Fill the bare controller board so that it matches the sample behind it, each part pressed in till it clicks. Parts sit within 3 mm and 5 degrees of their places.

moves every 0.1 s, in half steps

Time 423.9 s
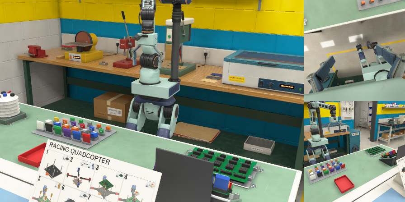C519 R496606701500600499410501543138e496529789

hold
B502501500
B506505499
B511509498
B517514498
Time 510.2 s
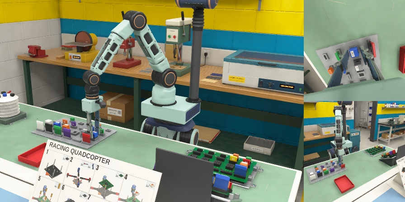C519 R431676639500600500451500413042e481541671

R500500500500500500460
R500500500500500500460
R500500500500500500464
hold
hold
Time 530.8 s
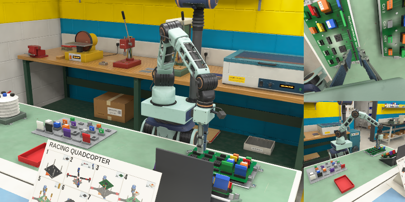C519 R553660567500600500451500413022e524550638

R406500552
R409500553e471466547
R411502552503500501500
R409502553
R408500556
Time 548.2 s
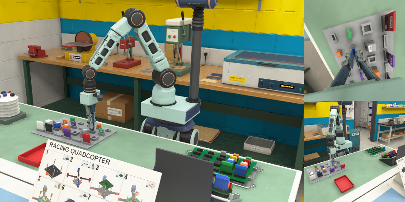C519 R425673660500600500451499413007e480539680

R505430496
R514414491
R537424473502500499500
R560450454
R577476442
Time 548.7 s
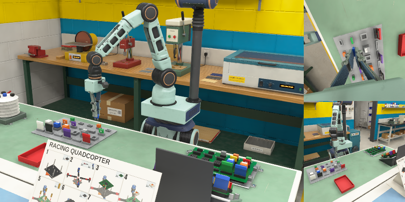C519 R434656652499600500451499413007e495532685

R585492436
R586502438
R586506438
R588506439
R589504441
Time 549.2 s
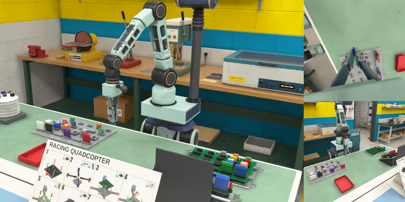C519 R459656635499600500451500413007e505530684

R592504443
R591504445
R591504445
R591506445
R593506446
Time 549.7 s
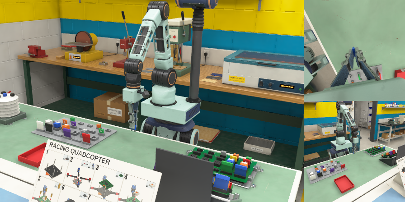C519 R484658620500600500451500413007e510530682

R592504449
R595504450
R595506452
R598506453500500500500
R596504454
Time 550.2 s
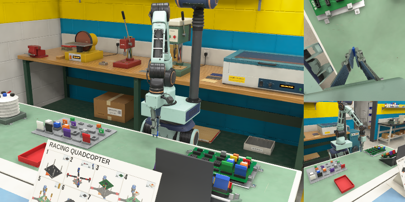C519 R510659607499600501451500413007e512531674

R597504456
R597504458
R598504459
R599504461
R599506463
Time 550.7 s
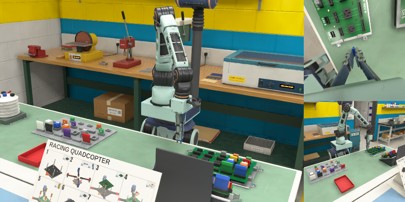C519 R537660595499600501451500413007e516535662

R602506464
R603504466497502499500
R601504469e543522461
R602506471e545526460
R598510472e543530461
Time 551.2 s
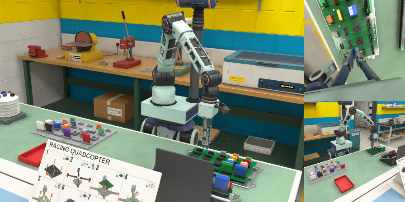C519 R566662586499600500451500413007e527542650

R589516476e541532461
R576520480e537530467
R548524486e525524476
R521524494e513516484
R504516499e504506494
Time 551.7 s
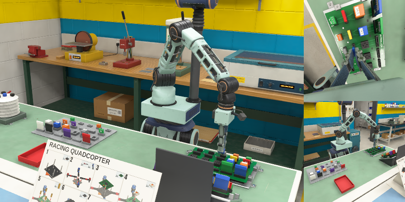C519 R580668583499600500451500413007e535550642

hold
hold
hold
R500506500
R502510499
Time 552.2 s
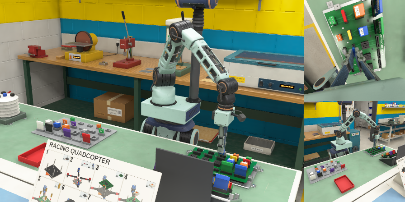C519 R580669583500600500451500413007e536550641

R502512499
R500514500
R500518500
R500520500
R500526500
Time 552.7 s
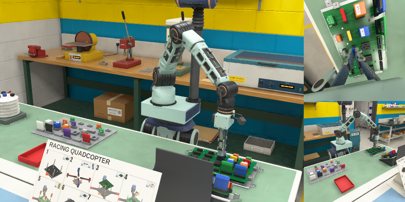C519 R580672583500600500451500413007e536551640

R500528500
R500526500
hold
R500508500
R500500500
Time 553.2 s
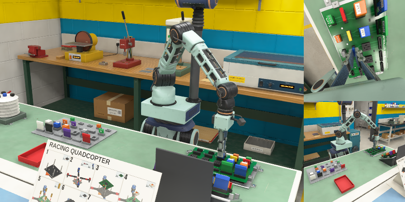C519 R580673583500600500451500413007e537552639

R500498500
hold
hold
R500498500500500500516
hold
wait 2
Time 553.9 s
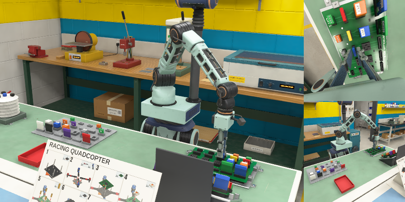C519 R580673583500600500451500413024e536551639

hold
hold
R498490501
R498470501
R481458507
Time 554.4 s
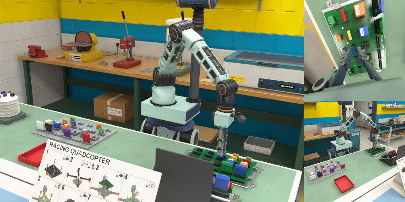C519 R579669583500600500451500413023e536550641

R451460518
R425470528
R411484535
R401494537
R397498538
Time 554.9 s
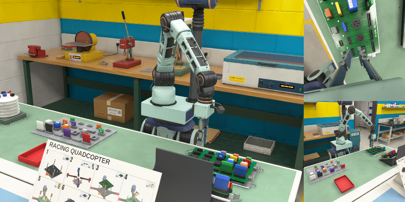C519 R556663591500600499451499413023e525540653

R399500539503500501519
R399500539
R399498539
R399498539
R399500539
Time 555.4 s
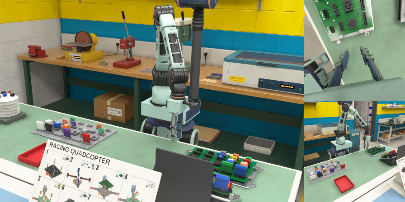C519 R529663602500600500451500413042e516534665

R399500539
R401498539
R401498539
R402500541
R400500541
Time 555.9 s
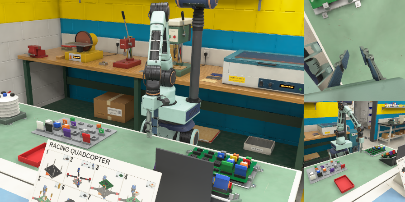C519 R501663613500600500451500413042e511531675

R400498541
R400498541
R402498541
R402500541
R400500541
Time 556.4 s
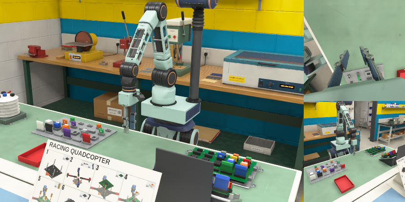C519 R474662625500600500451500413042e506531679

R400498541
R401498543502500499500
R403500542
R403500542
R403498542
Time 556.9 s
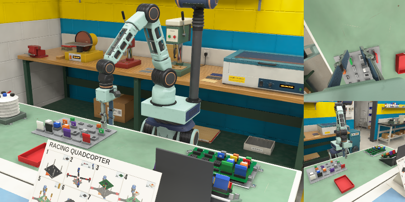C519 R447662637501600500451501413042e497533679

R403498542
R401500543
R402500545
R402500545499500503500
R403498544
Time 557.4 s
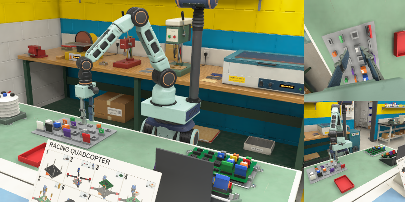C519 R419662649501600500451500413042e483538680

R403498544
R405500544
R402500545
R400500548
R402502547
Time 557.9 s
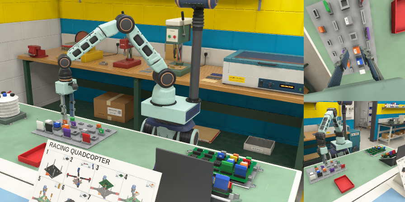C519 R392661662501600500451500413042e467546682

R411508542
R420514538
R442520528
R468524516
R487520505
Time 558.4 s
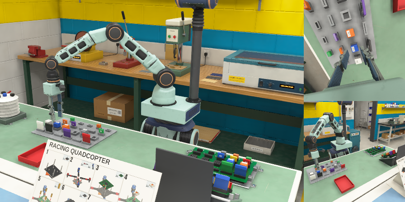C519 R377666669500600500451500413042e454557684

hold
R502502499
R502500499
hold
R500510500
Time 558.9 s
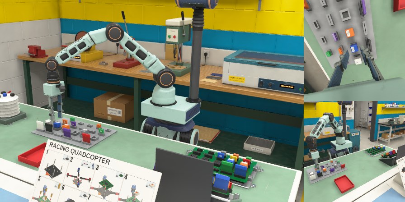C519 R376667669500600500451500413042e454558684

R500526500
R499538498e488514492
R499538498e490514489
R502530499
R501520502
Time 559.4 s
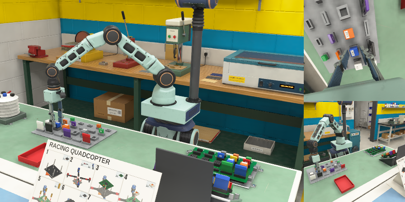C519 R377676669500600500451500413042e451561683

R500510500
hold
hold
R500500500500500500460
R500500500500500500460
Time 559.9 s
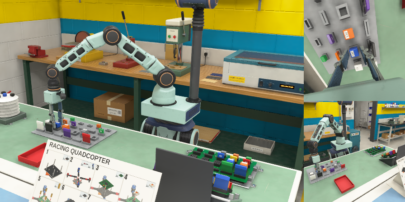C519 R377677669500600500451500413039e451561683

R500500500500500500460
R500500500500500500466
hold
hold
hold
hold
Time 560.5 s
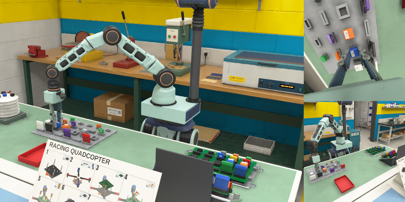C519 R377677669500600500451500413027e451561683

R500480500
R502456499
R509428497
R524418489
R552432474
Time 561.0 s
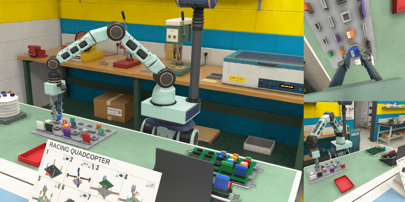C519 R379663668499600500451500413027e457554683

R581458459
R596482454
R598496453
R597502451
R599502450
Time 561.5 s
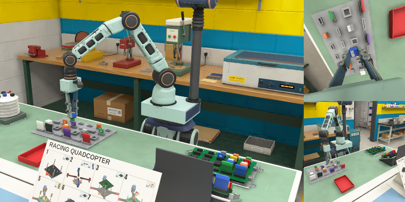C519 R404658656499600500451499413027e475541681

R600502452
R600504452
R599504450
R599502450
R600502452
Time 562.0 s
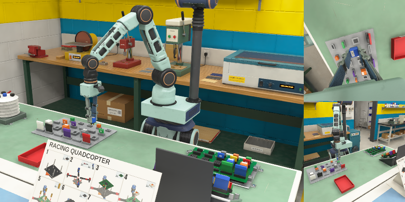C519 R431658642499600500451499413027e490535680

R600502452
R597502451
R599502450
R598504453
R600504452
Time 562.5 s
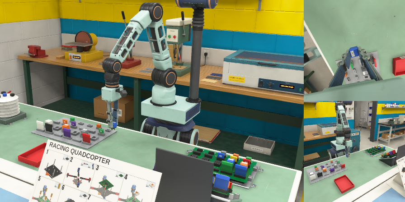C519 R459659629499600500451500413027e501531680

R598502453
R598502453
R599502450
R597504451
R600504452
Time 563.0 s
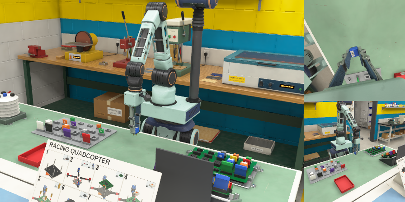C519 R486660615499600500451500413027e508531677

R598502453
R599502450
R599502450
R599504450
R599504450
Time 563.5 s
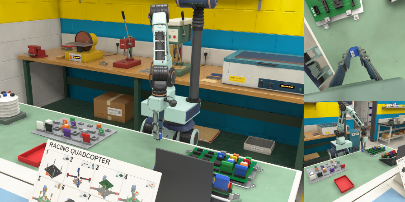C519 R514661602500600500451500413027e511533668

R600502452
R600502452
R598502453
R597504451
R599504450
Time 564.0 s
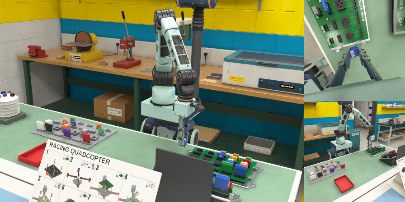C519 R541662589500600500451500413027e518539655

R600502452
R600504452e547534453
R597508451
R588514457
R572518465
